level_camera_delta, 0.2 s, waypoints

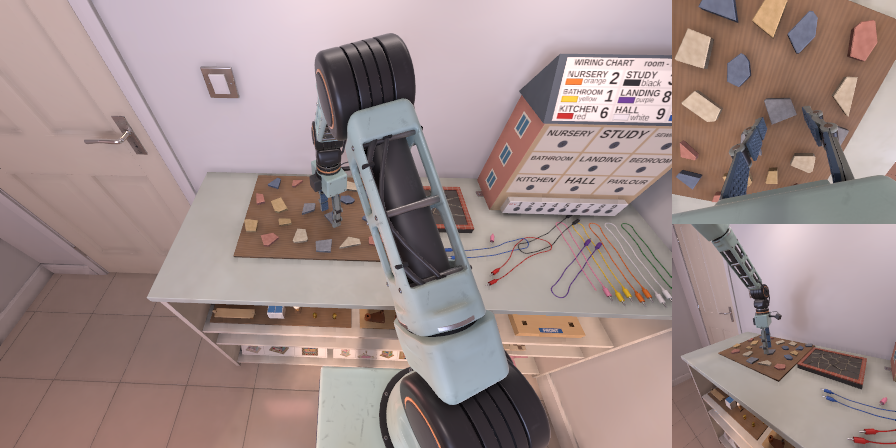R -18 660 569, 1 100 0, 49 0 -87, 65. Base. Camera 707, 0 78 62, 100 0 0

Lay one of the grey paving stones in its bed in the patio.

R500505500 B500500500
